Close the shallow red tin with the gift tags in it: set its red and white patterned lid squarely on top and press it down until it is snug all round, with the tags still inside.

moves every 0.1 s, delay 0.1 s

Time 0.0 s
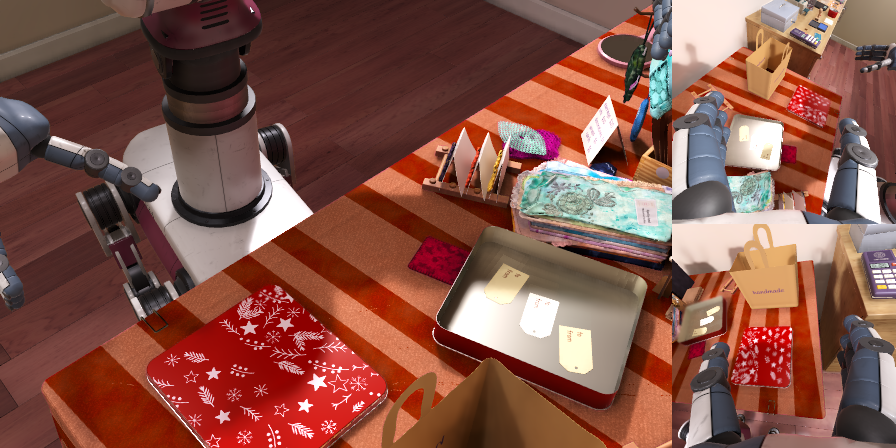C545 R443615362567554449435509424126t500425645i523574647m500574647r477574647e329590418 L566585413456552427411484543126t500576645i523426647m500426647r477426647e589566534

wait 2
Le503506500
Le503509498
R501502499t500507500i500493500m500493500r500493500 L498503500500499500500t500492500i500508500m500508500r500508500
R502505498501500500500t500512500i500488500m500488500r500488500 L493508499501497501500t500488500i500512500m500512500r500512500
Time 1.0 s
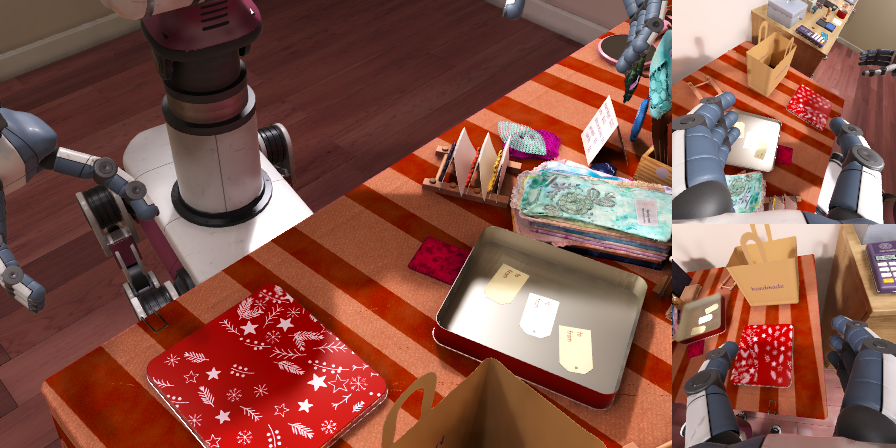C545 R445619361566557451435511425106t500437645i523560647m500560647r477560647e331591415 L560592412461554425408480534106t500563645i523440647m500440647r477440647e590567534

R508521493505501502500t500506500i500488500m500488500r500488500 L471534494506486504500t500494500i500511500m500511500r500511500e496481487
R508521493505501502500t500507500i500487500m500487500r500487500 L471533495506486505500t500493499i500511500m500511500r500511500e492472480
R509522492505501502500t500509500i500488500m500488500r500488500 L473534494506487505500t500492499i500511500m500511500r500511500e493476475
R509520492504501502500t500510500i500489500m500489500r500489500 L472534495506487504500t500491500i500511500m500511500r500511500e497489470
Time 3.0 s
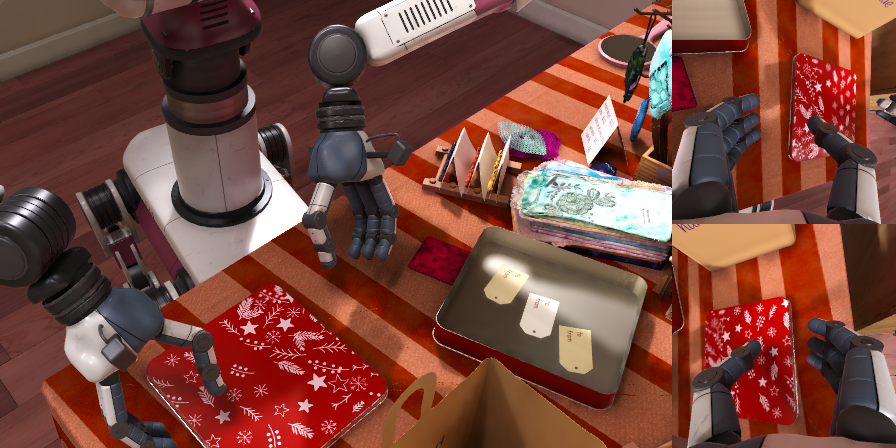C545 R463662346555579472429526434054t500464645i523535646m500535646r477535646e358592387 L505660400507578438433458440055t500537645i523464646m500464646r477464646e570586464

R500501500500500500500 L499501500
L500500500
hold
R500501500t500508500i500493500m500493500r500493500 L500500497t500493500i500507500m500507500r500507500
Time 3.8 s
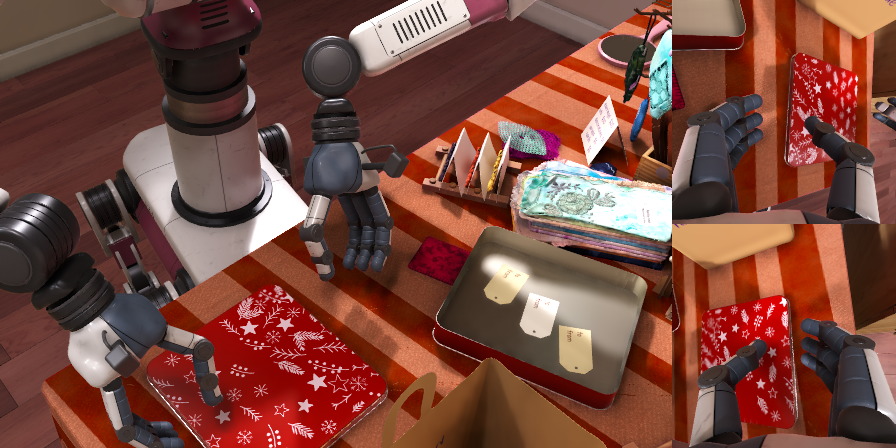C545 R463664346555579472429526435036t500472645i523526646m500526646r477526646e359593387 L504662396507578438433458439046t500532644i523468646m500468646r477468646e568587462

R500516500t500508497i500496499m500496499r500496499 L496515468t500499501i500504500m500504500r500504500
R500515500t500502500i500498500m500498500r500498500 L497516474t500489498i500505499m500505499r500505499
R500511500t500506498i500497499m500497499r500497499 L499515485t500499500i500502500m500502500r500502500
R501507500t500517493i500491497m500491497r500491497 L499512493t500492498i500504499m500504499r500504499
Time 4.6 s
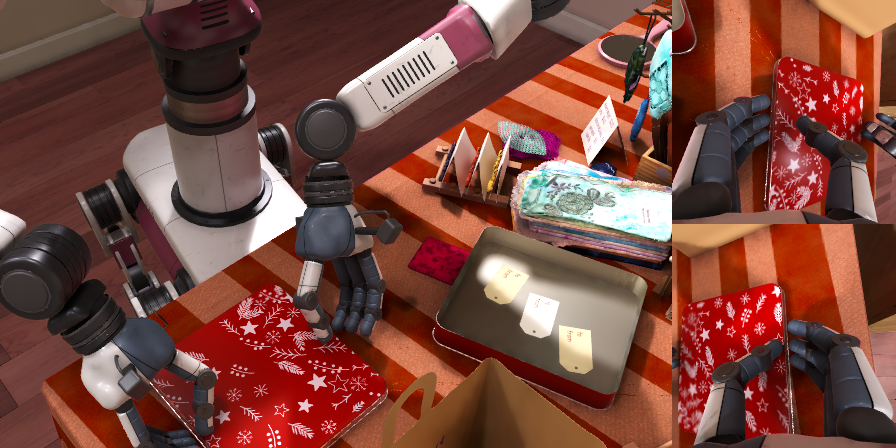C545 R463674347555579472429526435007t500489642i523514646m500514646r477514646e362596385 L502672381507578438433458439032t500525644i523475646m500475646r477475646e560594455

R504502503t500494503i500502501m500502501r500502502 L496502497r500499500
R503503503 L497502497
R503503503 L497503497500500501500
R503503502r500501501 L497502498r500499501
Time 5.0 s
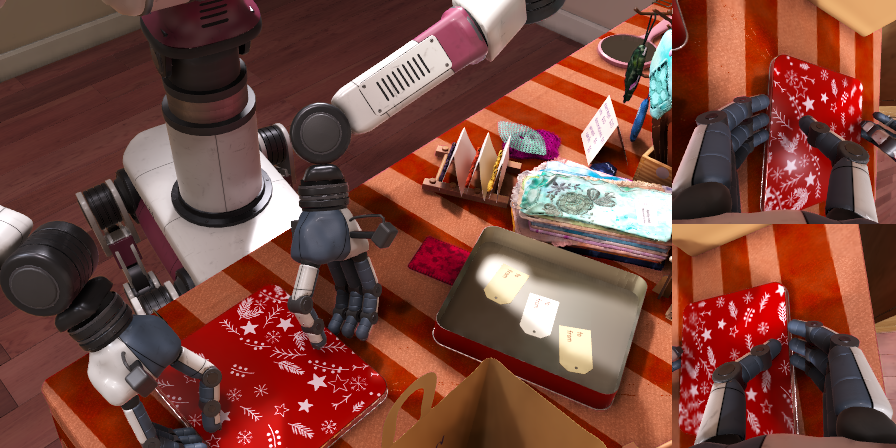C545 R465674348554579472429526435010t500487644i523514646m500514646r477514646e363597385 L500673380507578438433458439034t500527645i523475647m500475647r477475646e558595454

R502501502 L498500498
R502498502 L498497498r500500501
R502494501 L498492499
R501489501r500498500 L499488499
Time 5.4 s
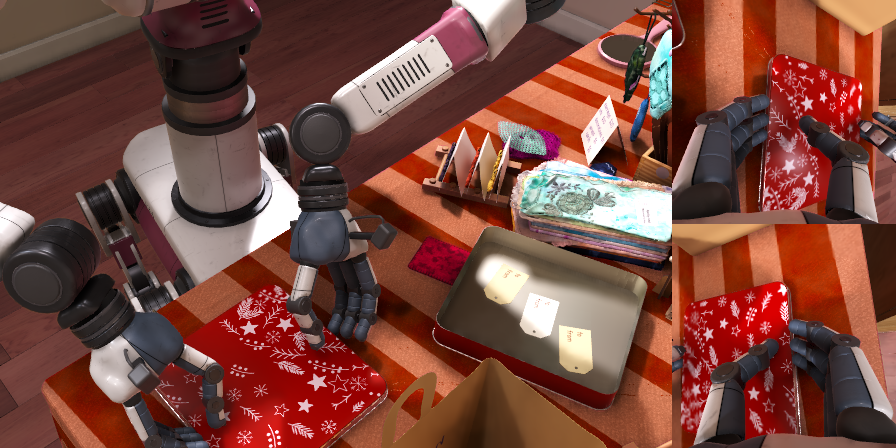C545 R465673348554579472429525435012t500484645i523515646m500515646r477517647e363597385 L500672380507579439433458439034t500527645i523475647m500475647r477472647e558594454

R501486501r500496499 L499486500r500504500
R501487501r500495499 L500487500r500505500
R501490500r500494498 L500490499r500506499
R500494500r500493498 L500493499r500507499
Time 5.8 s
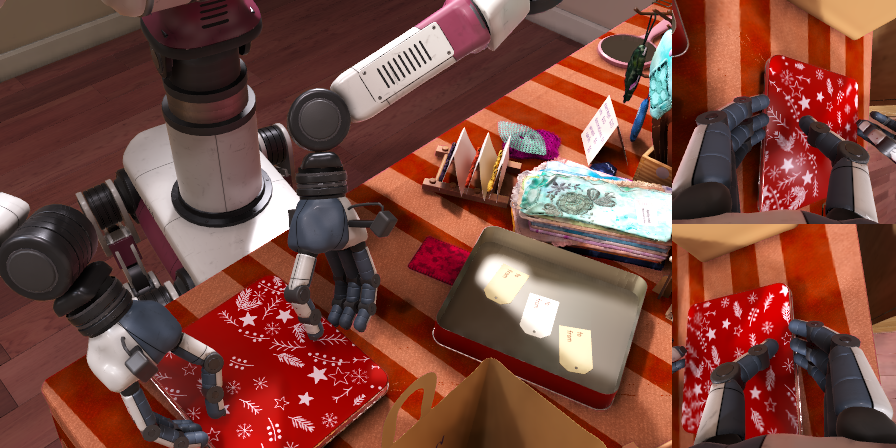C545 R465668348555579472429526435013t500484645i523515646m500515646r477519648e362595386 L500667380507578438433458439034t500527645i523475647m500475647r477470648e558591454

R500497500r500492498 Lr500508499
Lr500508498
Rr500492497 Lr500508498
Rr500491497 Lr500509498
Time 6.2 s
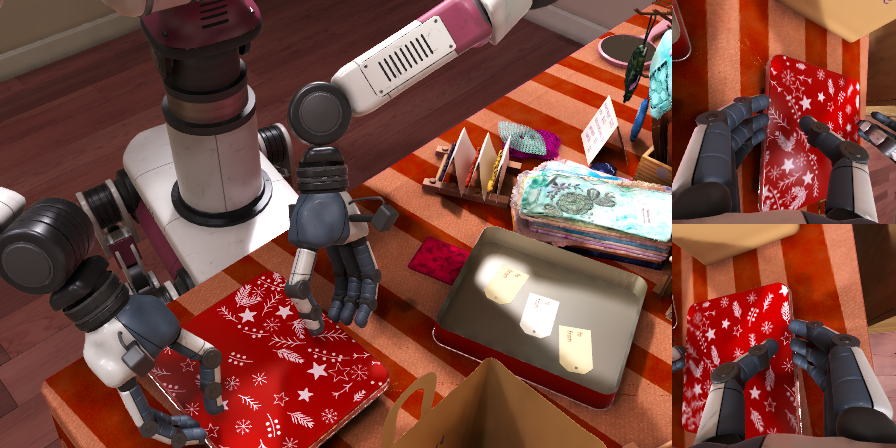C545 R465666348554579472429526435013t500484645i523515646m500515646r477518648e361594386 L500665379507578438433458439034t500527645i523475647m500475647r477472648e559590454

R502499502 L500498500
R505495503r500491497 L502494502500499500500r500509498
R510491505500499500500r500490496 L506491505
R516489509500497500500 L512488509500498500500r500510498
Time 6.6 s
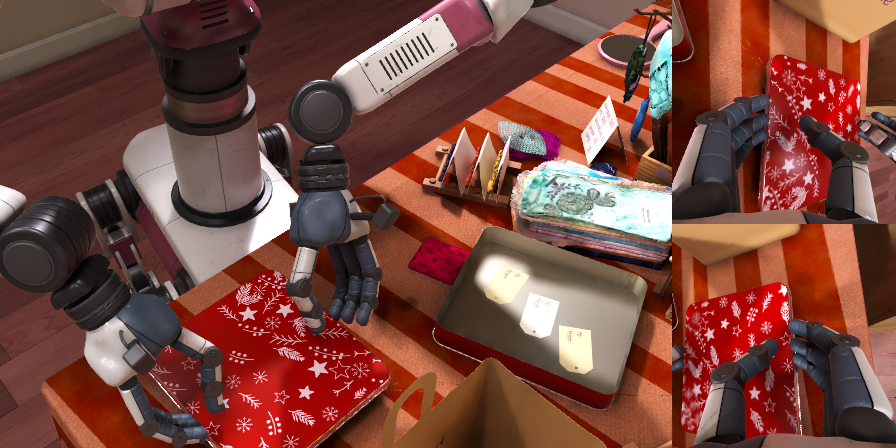C545 R466666348554579472429526435013t500484645i523515646m500515646r477517648e362594386 L500665380507579439433458438034t500527645i523475647m500475647r477472647e559589454

R524489513501496500500r500490496 L519488514500497501500
R534489516501496499500r500490496 L526488519499495501500r500510498e523495520
R540491518500495499500 L531491523500494501500r500510497
R542494520500495500500 L533494524500494500500r500511497
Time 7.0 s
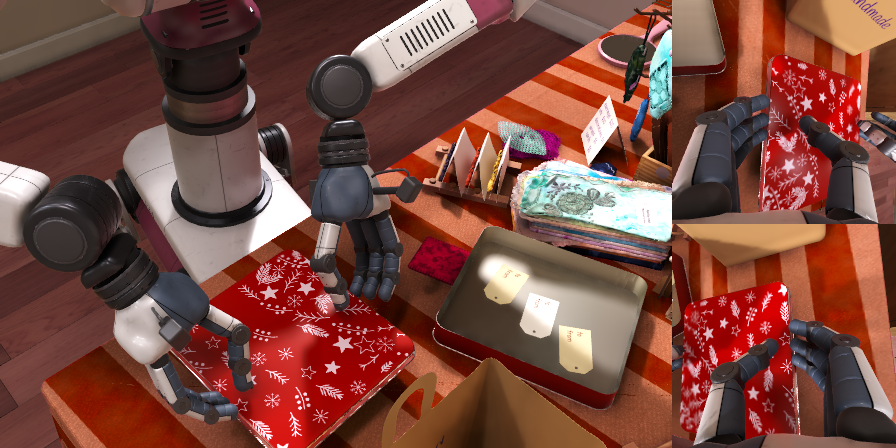C545 R475661353556579475432526431013t500484645i523515646m500515646r477516647e368593382 L509660386510579439436458436034t500527645i523475647m500475647r477473647e566585461

R542496520500495500500r500490497e535504488 L533497523500494500500
R543499520501494499500 L533499523499494500500
R544500519501494499500r500489497 L534499521499494500500
R545500517500494500500 L535500519500494500500
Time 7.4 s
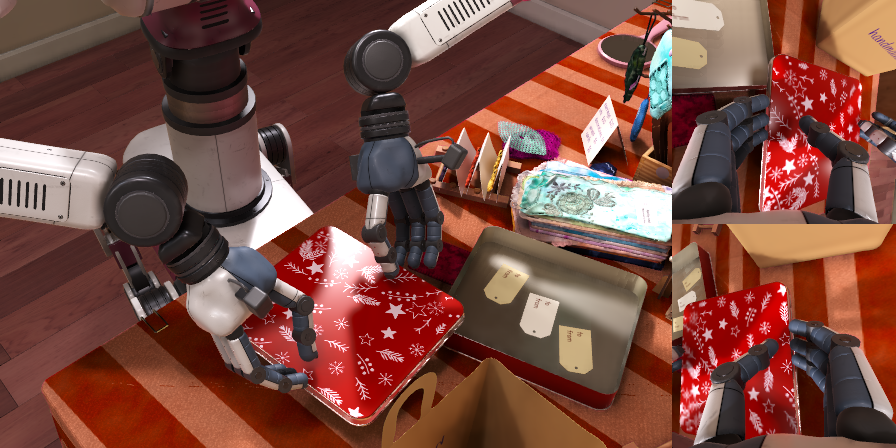C545 R492659361557579479438525426013t500484645i523515646m500515646r477516647e382594377 L523658397515579440442458431034t500527645i523475647m500475647r477474646e576583472

R546500513500494500500 L536499516500494501500
R547500509501494499500r500488496 L537499512500494501500r500511498
R548500505501495499500r500488496e543505498 L538500507500494500500e514502527
R548500500500495499500e544506501 L538500502499494500500
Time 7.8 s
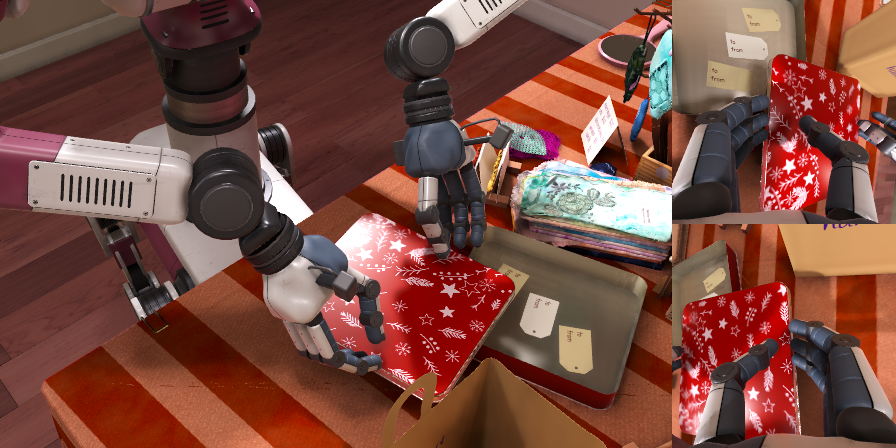C545 R511660366559580484445525421013t500484645i523515646m500515646r477516647e400594374 L539658404520579442448458426034t500527645i523475647m500475647r477474646e584582485

R548500496500494499500r500488496e544505503 L538500497499494500500
R548498492500494499500e545504506 L538499493499494500500
R545500490500496499500 L536500490500495500500r500511497
R541501491500497499500r500488495 L535500489
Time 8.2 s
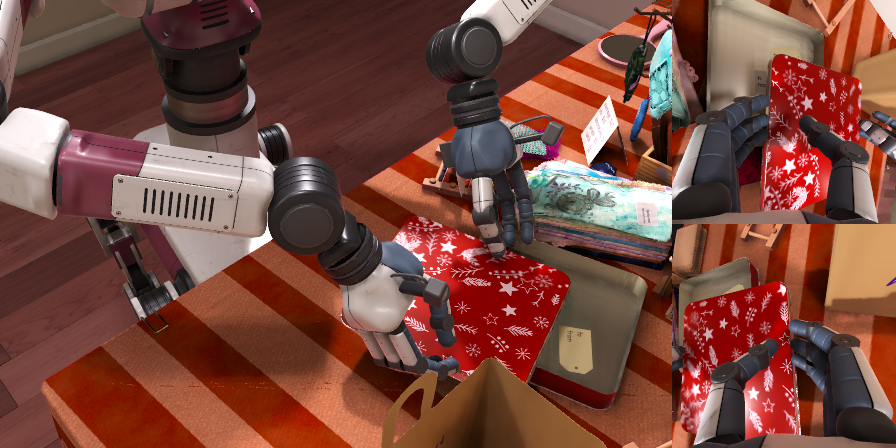C545 R531659363560579489452525416013t500484645i523515646m500515646r477515647e419596375 L555658404525579443454458422034t500527645i523475647m500475647r477474647e588583494

R536502494 L531500491499498500500
R530502497r500488495 L526501494
R522503500 L520502496
R515503502r500488496 L513502497
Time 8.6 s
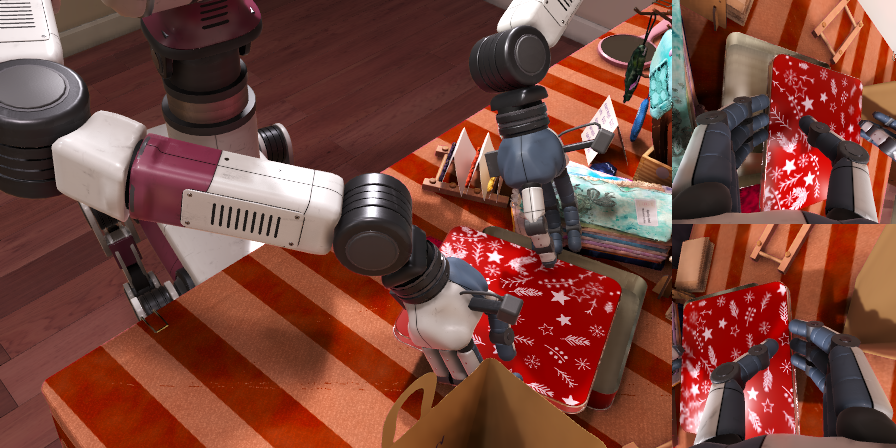C545 R546660359560579491454525415013t500484645i523515646m500515646r477514646e434598380 L569659401527579444456459420034t500527645i523475647m500475647r477474646e589582498

R510502503 L507501498
Lr500511498
Rr500488496
hold
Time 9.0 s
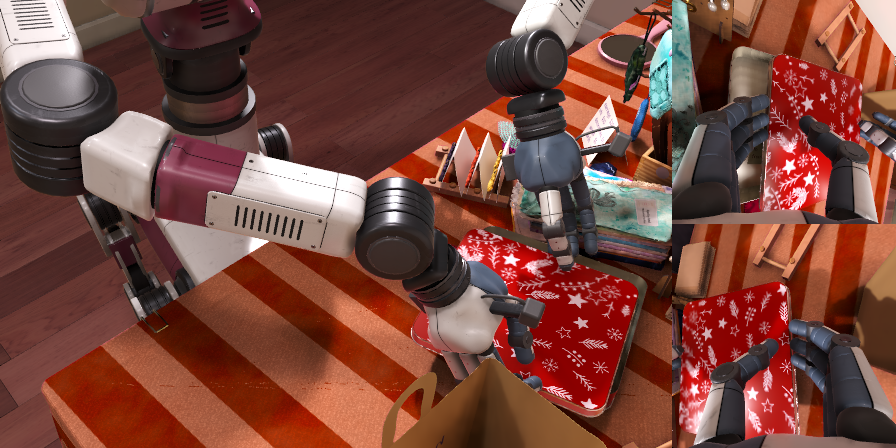C545 R550661359560579491454525415013t500484645i523515646m500515646r477515647e438599382 L573660401527579444456459420034t500527645i523475647m500475647r477474646e590582499

Lr500512497
R503502502501500499500 L499501498
R504506501502499498500 L500504497500499499500
R504510501502499497500 L500506497501499498500
R503512501502500496500 L500505497501499497500r500512497
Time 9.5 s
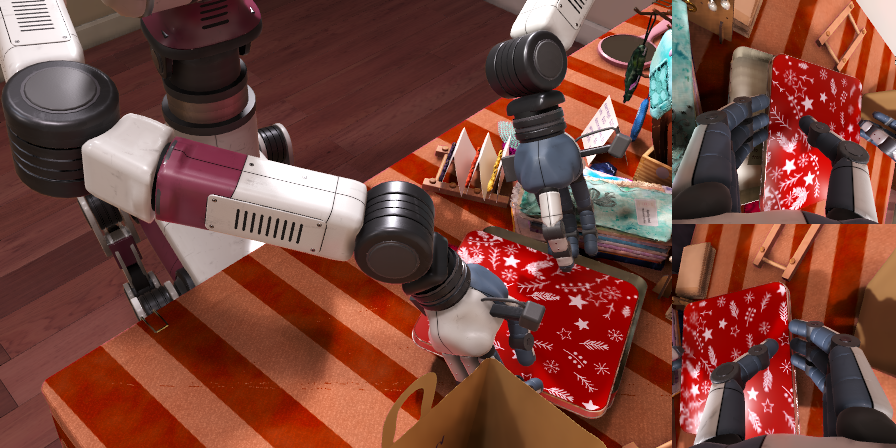C545 R550662359561579492455526415013t500484645i523515646m500515646r477514647e439601382 L573661401527579445456459420034t500527645i523475647m500475647r477474647e589583498

R503510501502500496500 L499503497501499497500
R502507502502500496500r500489496 L498502497501500497500
R503505502502500497500 L499502497500500498500
R505503501 L501501496
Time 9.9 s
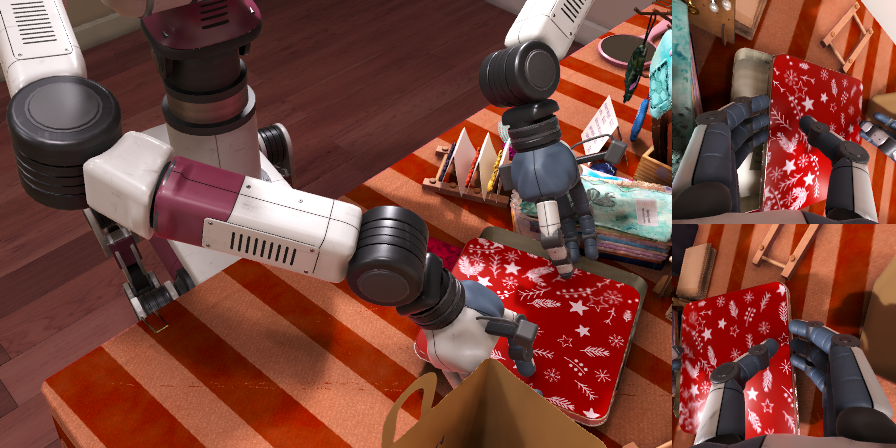C545 R551666358565576493456530415013t500484645i523515646m500515646r477514647e438605382 L574663400532579447455464419034t500527645i523475647m500475647r477474646e588583495

R506502501501500500500 L503500496
R506502501 L504500496500500501500r500512498
R506502501502500501500 L503501496500500502500
R505503501503500503500 L501502496501500503500
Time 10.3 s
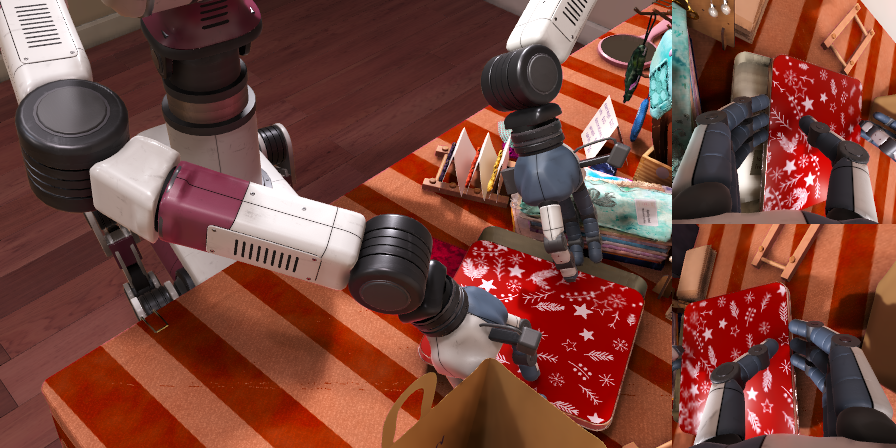C545 R552667358566575494457531415013t500484645i523515646m500515646r477514647e440606383 L575663399532579448455464418034t500527645i523475647m500475647r477475646e588583495

R504503502 L500502497501500503500
R502502503501500501500
Rr500490496 Lr500512497
hold
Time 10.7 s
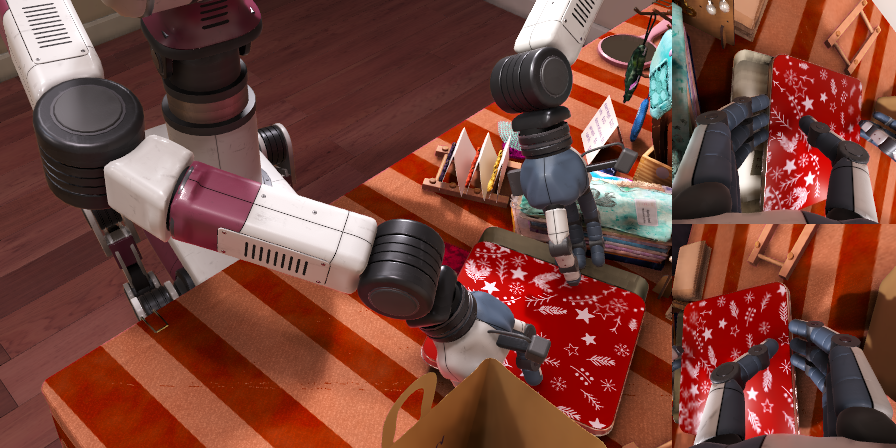C545 R553668357563578496456531416013t500484645i523515646m500515646r477514647e443607385 L576664399530581449456464418034t500527645i523475647m500475647r477475647e588583494

L499500498
L499500499t500508500i500492500m500492500r500503498
L501500502t500513501i500487500m500487500r500496499
L502500505t500511500r500494499
L503499506r500494499
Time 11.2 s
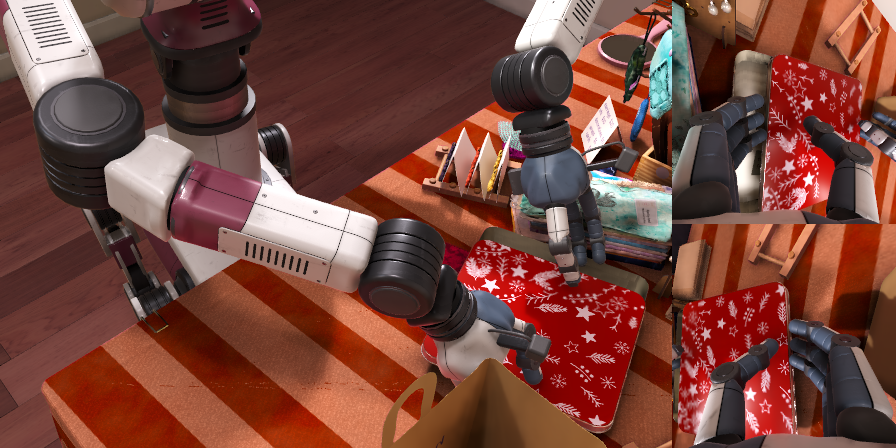C545 R553668358563578496456532416013t500484645i523515646m500515646r477511645e443607385 L576664400529581449456464418050t500535645i523467647m500467647r477471646e588583495

R501500501r500495498 L503496505r500494500
R501500502r500498500 L503492504t500502500r500494500
R502499503r500506502 L502489503r500495501
R503499506r500508503 L501487502
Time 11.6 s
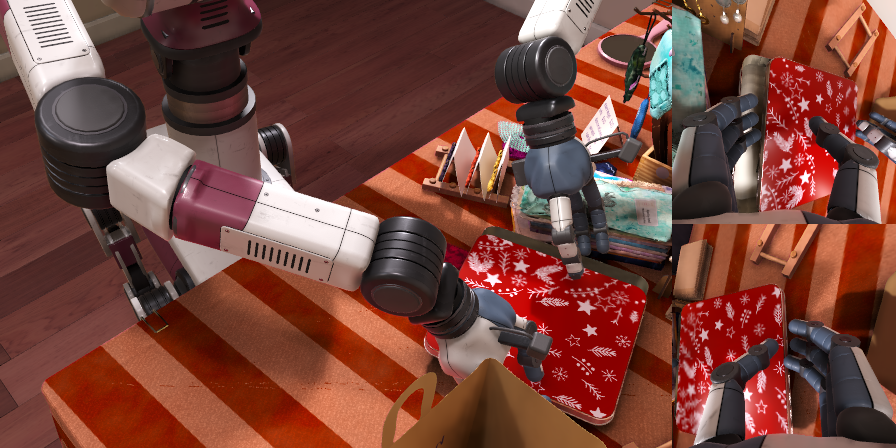C545 R554668358563577496456532416013t500484645i523515646m500515646r477506644e443607385 L577662402529581448456464418059t500539645i523462647m500462647r477464646e589582498

R505499509r500509503 L501486501
R506499511r500507503 L500487500
R506500511r500505502 L500489499
R506500510r500504501 L499493498
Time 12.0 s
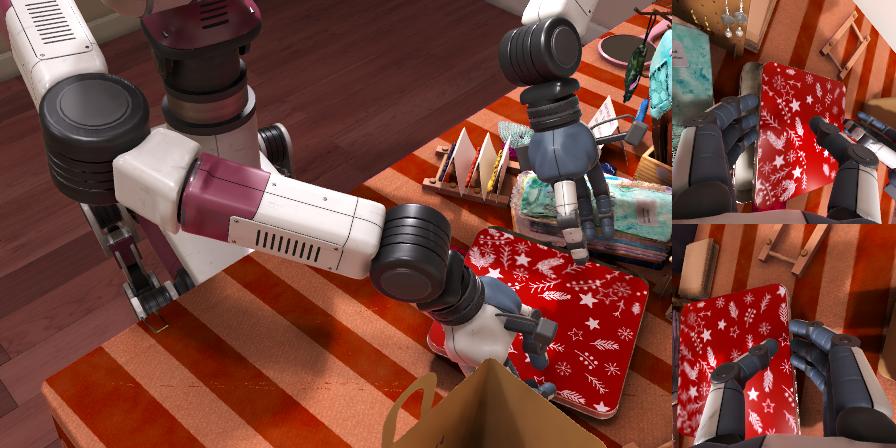C545 R556668362563577496456532416013t500484645i523515646m500515646r477515647e444606386 L578656402529580448456464418059t500539645i523462647m500462647r477462646e589579500

R505500510r500502501 L499496498
R504500509 L499497498
R503500507
R502500504r500499500
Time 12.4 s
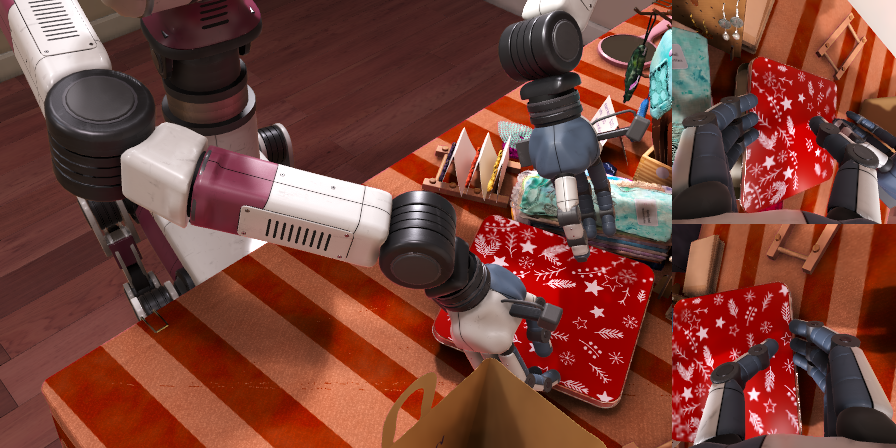C545 R558667366563578496456532416013t500484645i523515646m500515646r477517647e445605386 L577654401529581448456464418059t500539645i523462647m500462647r477462646e589578499

R501500503r500498500
R501500502
R500499501r500498499
Rr500498499
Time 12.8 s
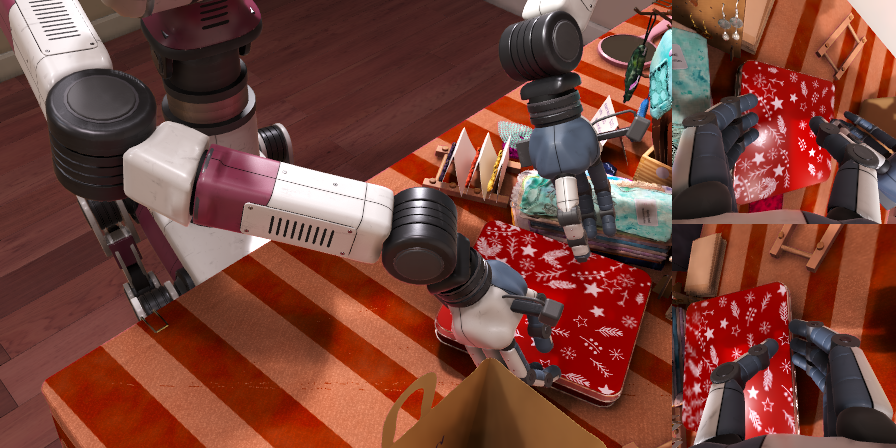C545 R558667367563578496456532416013t500484645i523515646m500515646r477516647e445605386 L577654401529581448456464418059t500539645i523462647m500462647r477462646e589578499

hold
hold
R496496498t500492500i500507500m500507500r500507500 L497501494503500500500
R490490497t500484500i500516500m500516500r500515500 L494502487507500500500
R482484500t500482500i500517500m500517500r500517500 L491504481510501499500e487497467
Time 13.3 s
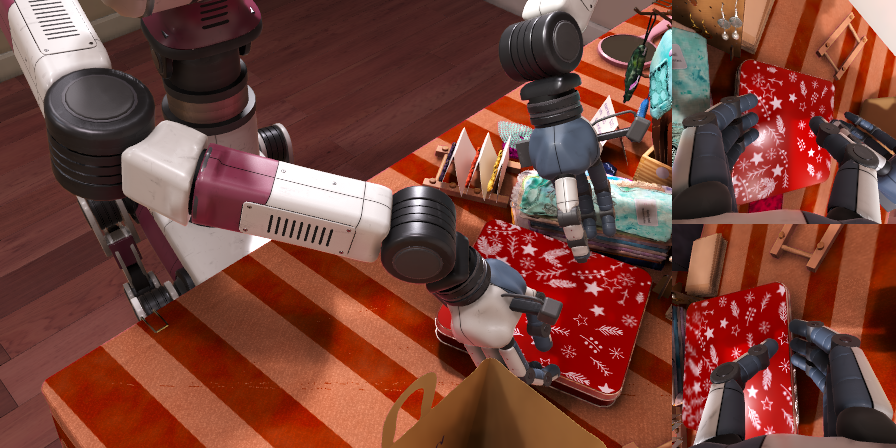C545 R557667367563577496456532416015t500483645i523516646m500516646r477516647e444604385 L577654400529581450456465417059t500539645i523462647m500462647r477462646e589577497

R475479507 L489506478512501498500e483499461
R468474511 L488507477512501498500
R462472513 L487508476512501498500
R459472514 L488510476513501498500
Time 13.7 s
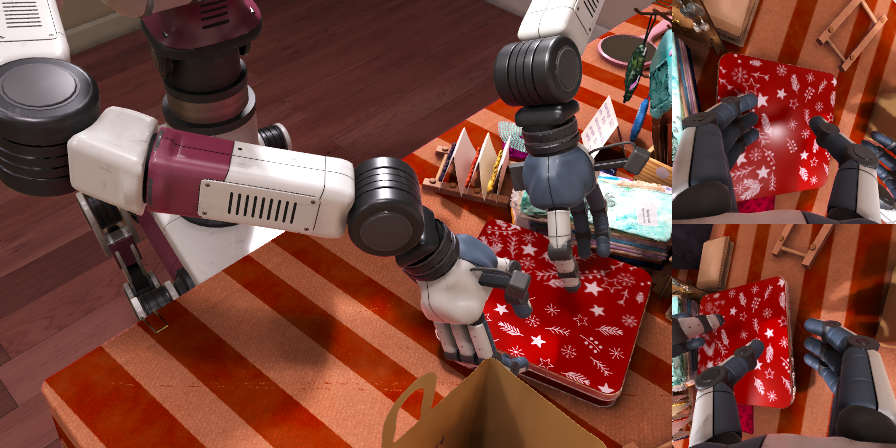C545 R547658369563577496456532416048t500467645i523532646m500532646r477532647e433597379 L572657392530588464454480413059t500539645i523462647m500462647r477462646e582576482

R458472514 L488511477512501498500
R458472514e457484493 L490510481510501498500
R459473514e459486496 L492508487507500499500
R465476512e465487498 L496508493503500499500
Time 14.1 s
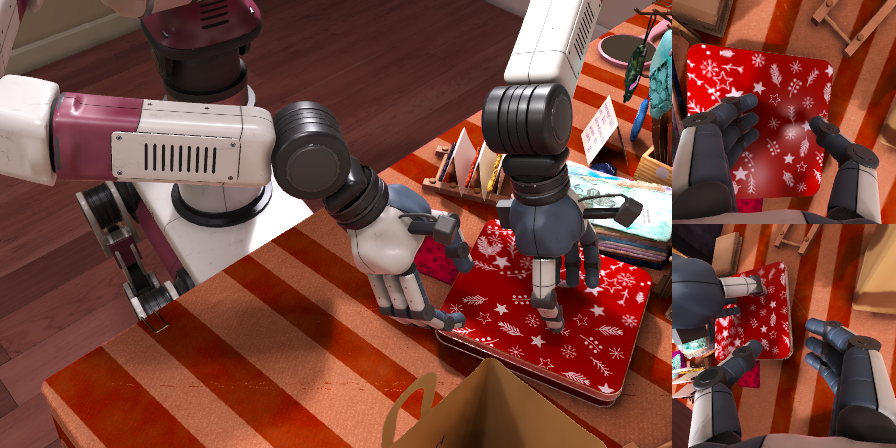C545 R529646375563577495455532416050t500465645i523533646m500533646r477533647e414588375 L568661382532592480453497412059t500539645i523462647m500462647r477462646e570579466

R472482510e473490500 L499509498
R481488507 L501508500500500500500
R488491504 L501506500
R494496502 L500504501
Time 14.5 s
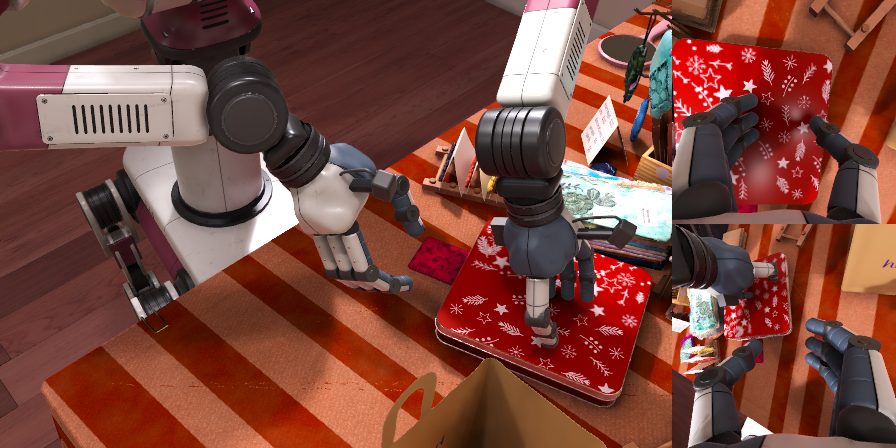C545 R517637379563577496456532416050t500465645i523533646m500533646r477533647e401584374 L567665381533593483453500412059t500539645i523462647m500462647r477462646e568582462

L499504503
L500505504
L500507504
L499509502r500497501
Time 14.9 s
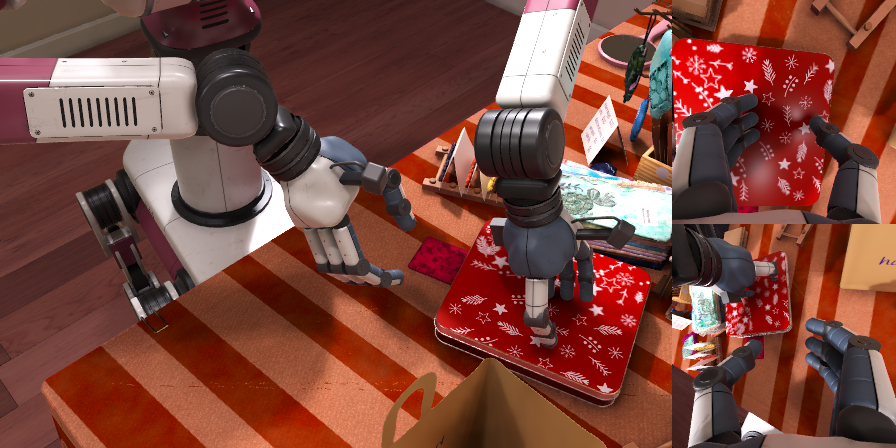C545 R515636380563577496456532416050t500465645i523533646m500533646r477533647e400583374 L567665381533593483453501412059t500539645i523462647m500462647r477464646e568582462

L498513501r500496502
L497516499r500495503
L497519499
L498521500r500496504
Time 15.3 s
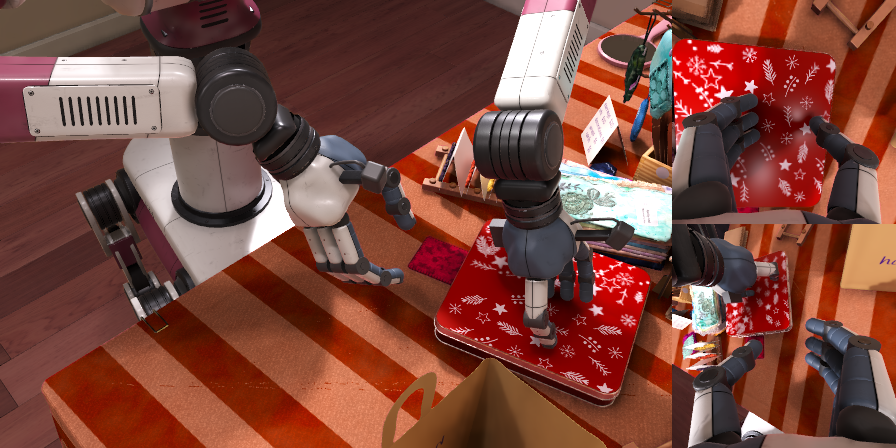C545 R515636380563577496456532416050t500465645i523533646m500533646r477533647e400583375 L567666381534593483452502412059t500539645i523462647m500462647r477463644e567582462

L499522500
hold
Lr500497505
hold
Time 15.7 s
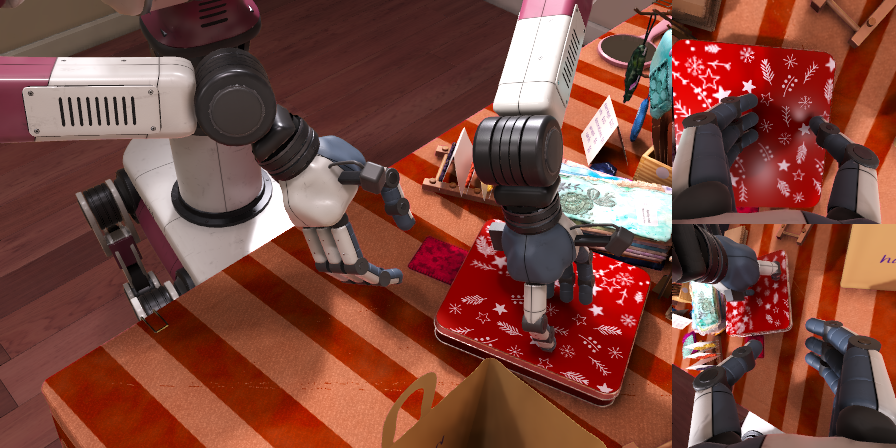C545 R515637380563577496456532416050t500465645i523533646m500533646r477533647e400583374 L566666381534593486452504412059t500539645i523462647m500462647r477462644e565583460

Lr500497506
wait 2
R503499498 L500521502r500497506
R503499497 Lr500497506
R503499497 Lr500497506
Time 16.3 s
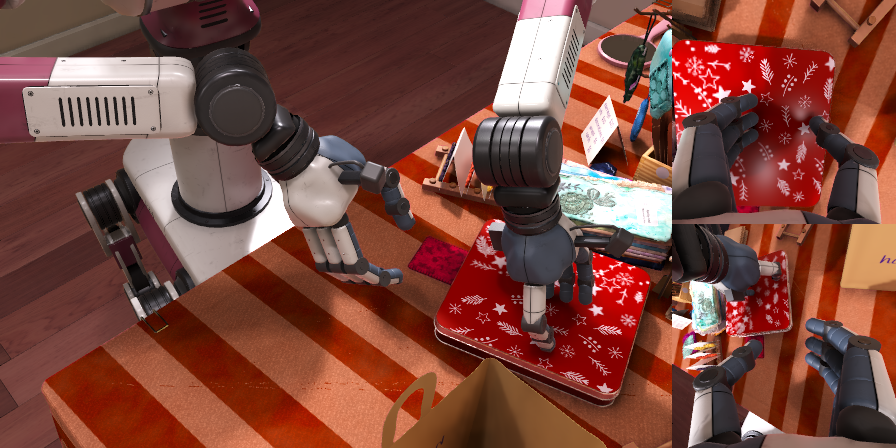C545 R515636380563577496456532416050t500465645i523533646m500533646r477533647e400583374 L566666381534593486452505412059t500539645i523462647m500462647r477462645e565583460

hold
hold
L501516501r500496505
L502509501
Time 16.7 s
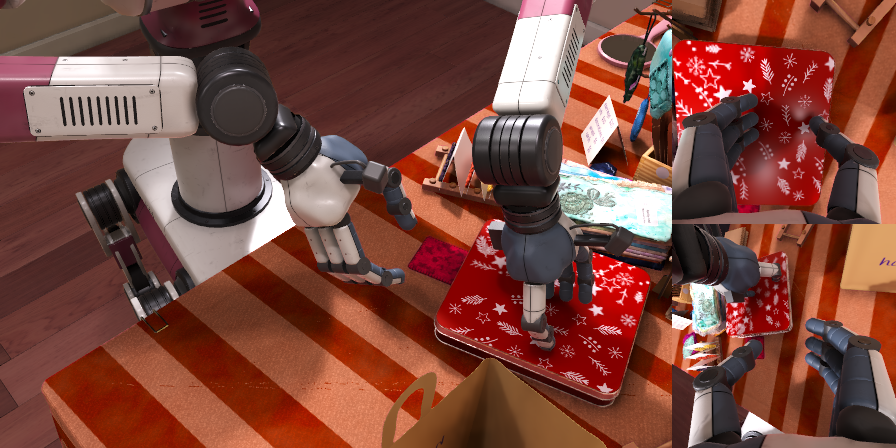C545 R515636380563577496456532416050t500465645i523533646m500533646r477533647e400583374 L566665381534593486452505412059t500539645i523462647m500462647r477462647e565583460

L503506501
L503504501
L504505501r500495501
L505507501
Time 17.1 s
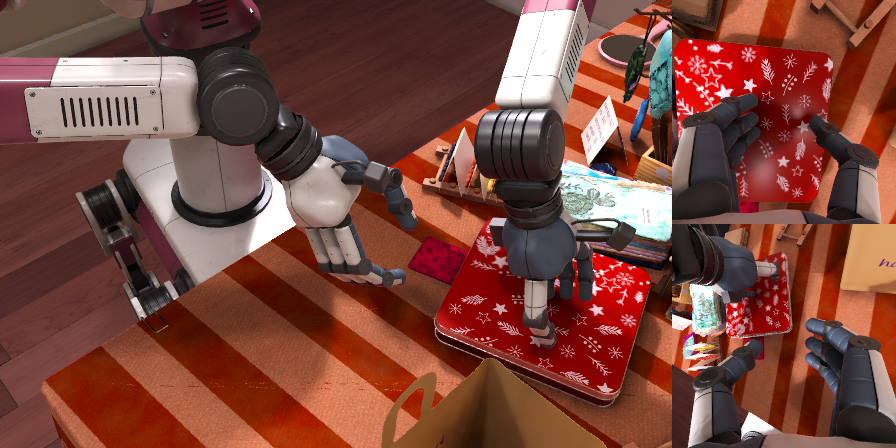C545 R516636380563577496456532416050t500465645i523533646m500533646r477533647e400583374 L566664381533593485453502412059t500539645i523462647m500462647r477463650e567582461

L505509501r500495499
L504510502
L503513501r500497499
L502516500r500498499
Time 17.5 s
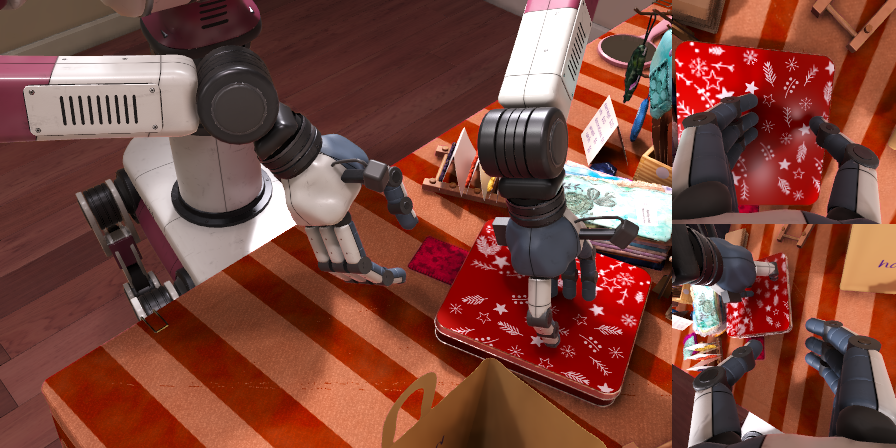C545 R516635380563577496456532416050t500465645i523533646m500533646r477533647e400583374 L567665381533593484453501412059t500539645i523462647m500462647r477460648e567582462

L501519499
L500522498
L500522499r500500502
L500522500r500502503
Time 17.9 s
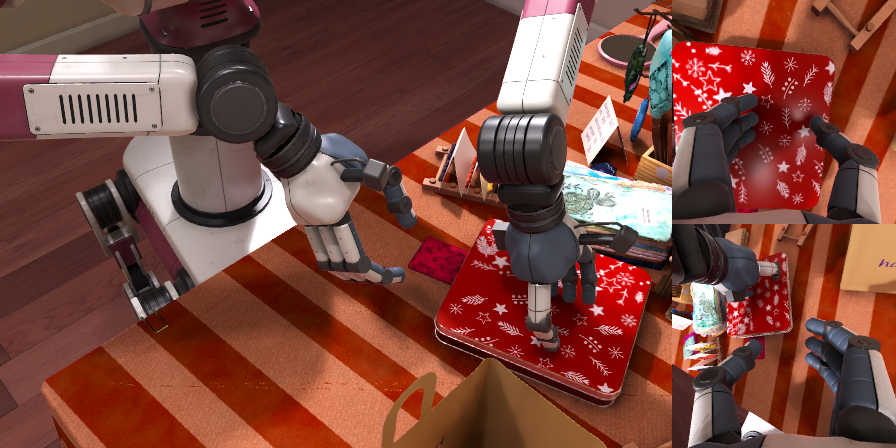C545 R515636380563577496456532416050t500465645i523533646m500533646r477533647e400583374 L567666380534593485453503412059t500539645i523462647m500462647r477457644e566583461

L500522501r500503504
Lr500504505
Lr500505505
Lr500506506
L500520501r500506506
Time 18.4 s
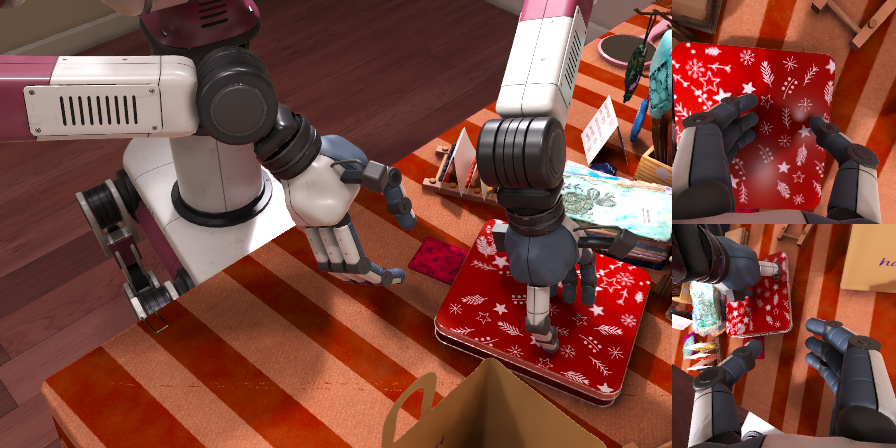C545 R515636380563577496456532416050t500465645i523533646m500533646r477533647e400583374 L567666380534593486452505412059t500539645i523462647m500462647r477458644e565583460

L500516501r500507506
L500511501r500507505
L500508501r500507504
L500507501r500507502
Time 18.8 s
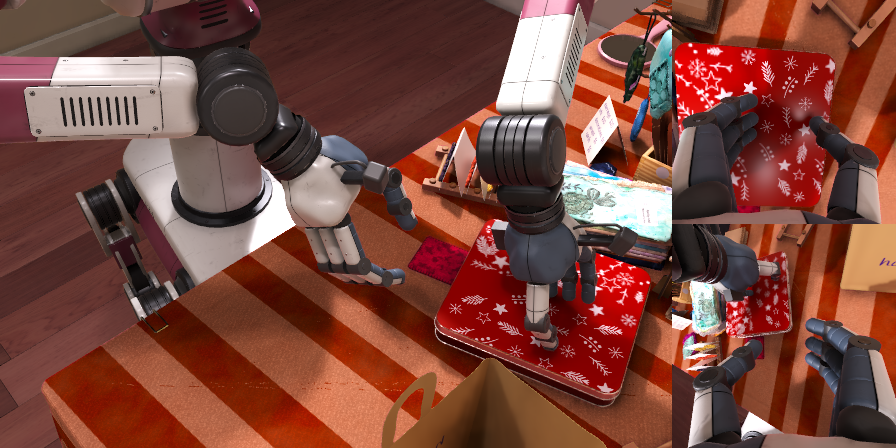C545 R516636380563577496456532416050t500465645i523533646m500533646r477533647e400583374 L567665381534593486452505412059t500539645i523462647m500462647r477460648e566582460

L500507502r500507501
L500508503r500507500
L500508504
L499508504r500506499
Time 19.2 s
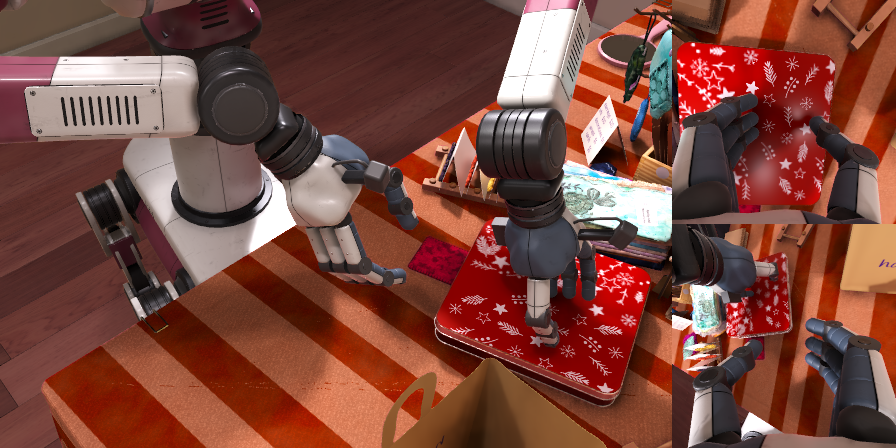C545 R516636380563577496456532416050t500465645i523533646m500533646r477533647e400583374 L567665381534593484452502412059t500539645i523462647m500462647r477462649e567581462

L499508503r500504499
R500502499 L499508502
Lr500501500
hold
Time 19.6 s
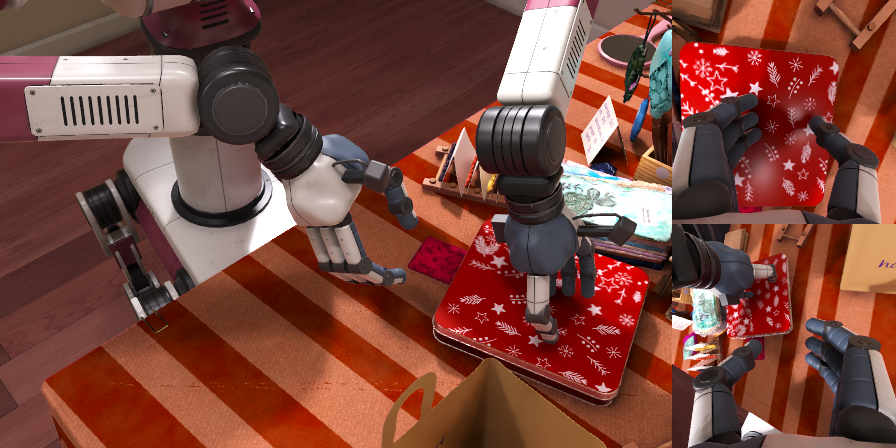C545 R516636380563577496456532416050t500465645i523533646m500533646r477533647e400583374 L567665382534593483452501412059t500539645i523462647m500462647r477466647e568581463

Lr500499500
hold
L499507501r500498500
L500507502
L501507503r500497501
L501507503
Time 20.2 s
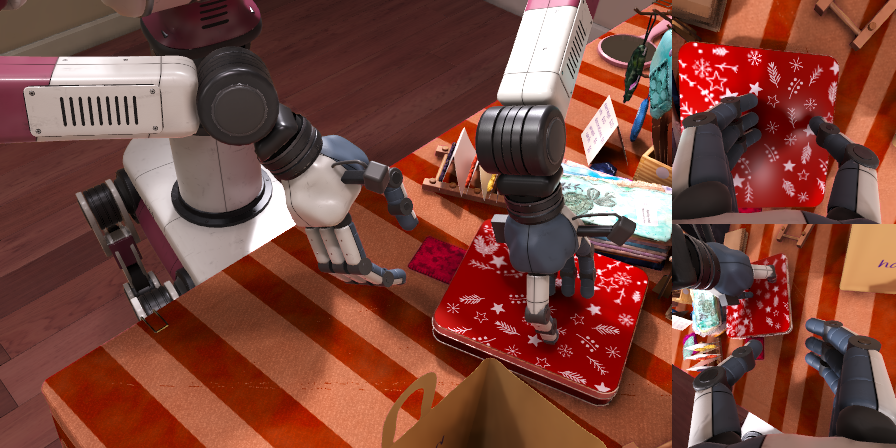C545 R516636380563577496456532416050t500465645i523533646m500533646r477533647e400583374 L567665383533593483453501412059t500539645i523462647m500462647r477466646e568581463

L502506504r500495501
Lr500493501
L502506503
L501506503r500490502
